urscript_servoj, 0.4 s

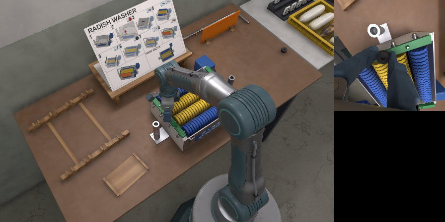R joints -8 12 115 1 54 126, 472 65 147, -1 1 -100, 88 -47 -1, 29. Torso joints 72. Base. Camera -79 342 1172, 46 -23 -86, -44 -90 0
servoj([-0.1405, 0.2050, 2.0014, 0.0136, 0.9427, 2.1937])
rq_move(173)
set_torso([0.072])
set_base([0.000, 0.000, 0.0000])

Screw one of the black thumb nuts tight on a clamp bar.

servoj([-0.1297, 0.1812, 2.0342, 0.0095, 0.9273, 2.8816])
rq_move(179)
